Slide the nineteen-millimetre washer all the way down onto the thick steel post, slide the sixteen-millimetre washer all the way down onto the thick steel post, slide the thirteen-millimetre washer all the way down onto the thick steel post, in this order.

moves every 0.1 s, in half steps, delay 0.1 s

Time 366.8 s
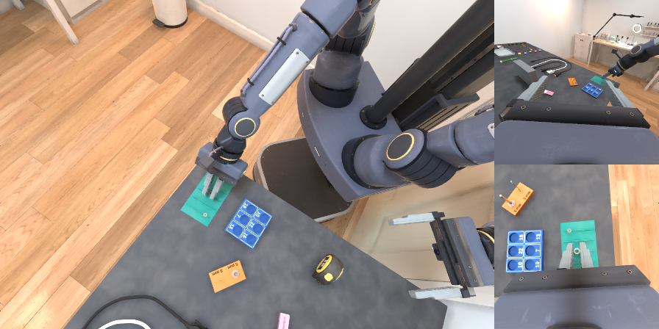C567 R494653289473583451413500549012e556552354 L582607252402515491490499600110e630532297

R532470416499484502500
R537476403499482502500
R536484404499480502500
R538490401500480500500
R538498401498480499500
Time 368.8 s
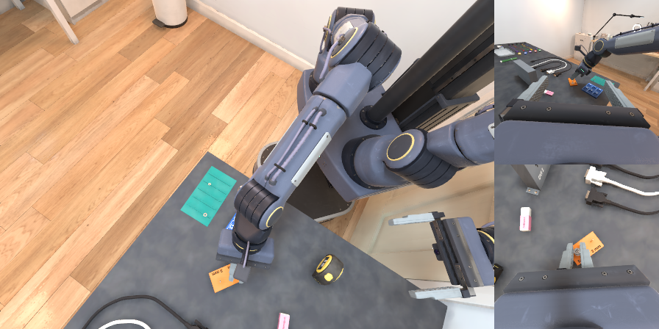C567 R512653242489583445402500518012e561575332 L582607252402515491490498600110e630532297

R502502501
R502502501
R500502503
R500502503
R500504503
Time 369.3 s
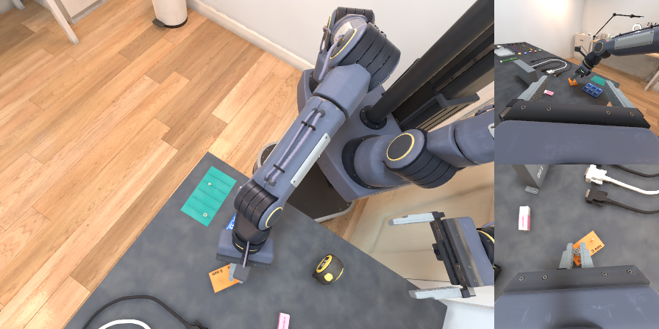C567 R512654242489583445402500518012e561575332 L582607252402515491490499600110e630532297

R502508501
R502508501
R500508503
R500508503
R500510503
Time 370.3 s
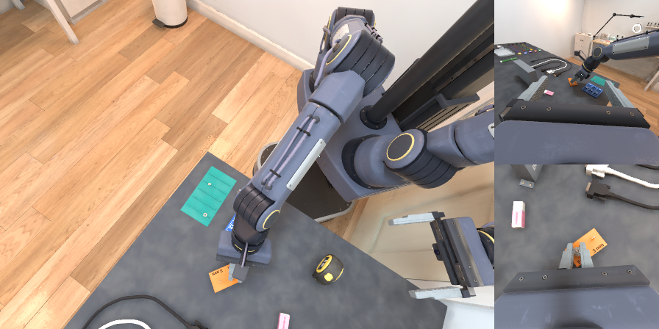C567 R512659241489583445402500518012e560577331 L582607252402515491490499600110e630532297

R500506503
R502504501
R503506502
R503508502
R503510502501500498500
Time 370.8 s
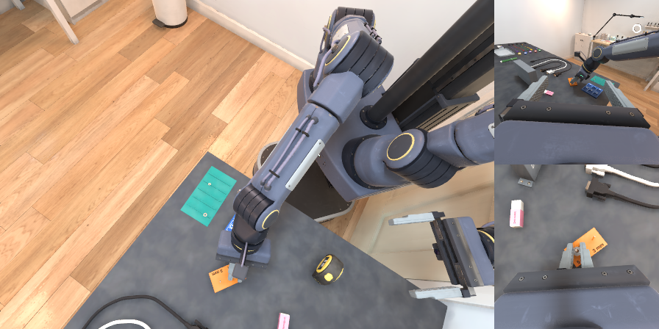C567 R512660241489583445402499518012e560578331 L582607252402515491490499600110e630532297

R502498501500500500500
hold
R502498501500500500500
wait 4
R502498504501500498500
hold
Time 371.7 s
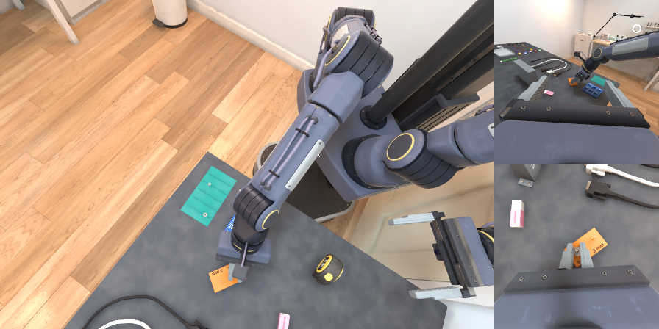C567 R512660241490583445402500518012e560578331 L582607252402515491490499600110e630532297

hold
R502498501
hold
hold
R502498501500500500510
R500498503500500500508
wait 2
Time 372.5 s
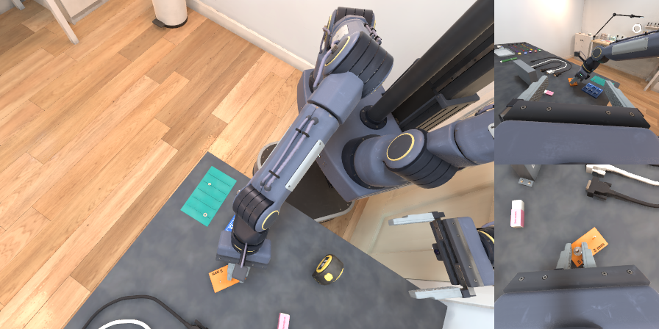C567 R512660242490583446402500518020e560578331 L582607252402515491490499600110e630532297

R502490501
R502478501
R502464501
R500452503
R501436508500500500530
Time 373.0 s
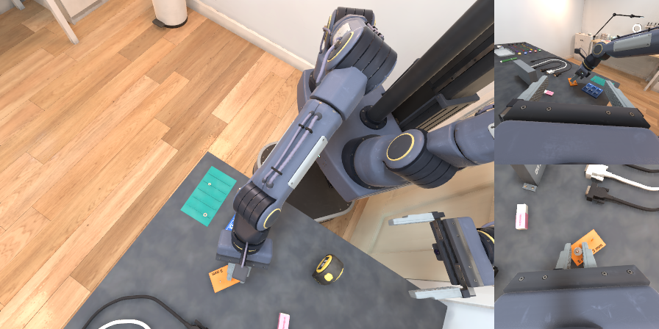C567 R512654242490583445402500518020e561575332 L582607252402515491490499600110e630532297

R503420517
R508418533500500500540
R512420548499500502540
R513436554500500500528
R510454547
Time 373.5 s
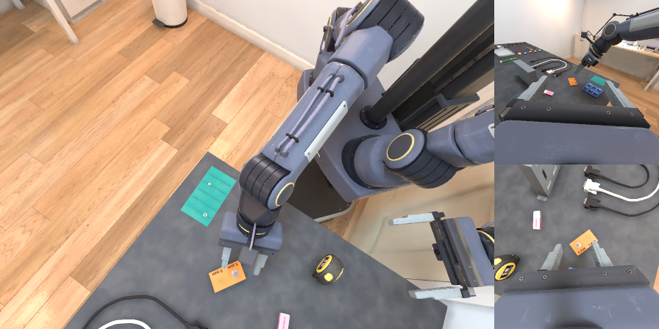C567 R513635250489583445402500519070e565560341 L582607252402515491491499600110e630532297

R505476531
R502490514
hold
hold
hold
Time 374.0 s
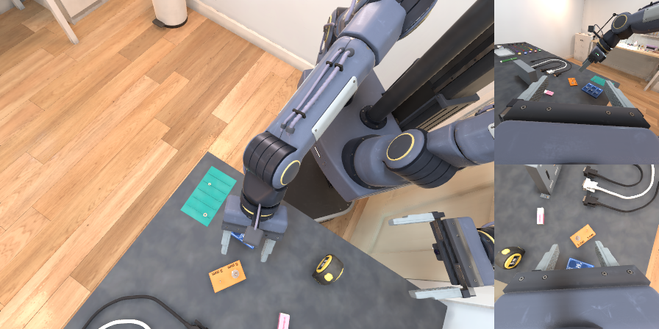C567 R514632254490583445402500519070e566557344 L582607252402515491490498600110e630532297

R500498503
hold
hold
hold
hold
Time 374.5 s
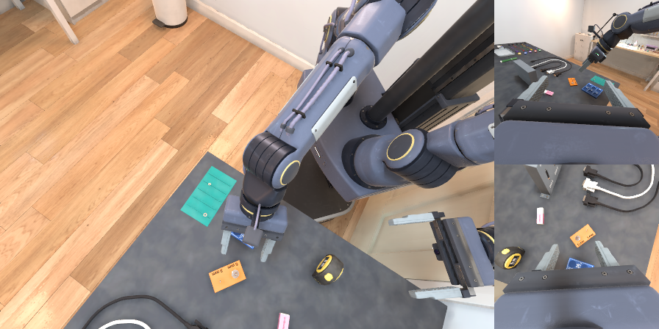C567 R514632254490583445402500519070e566557344 L582607252402515491490499600110e630532297

hold
hold
hold
hold
hold
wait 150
done
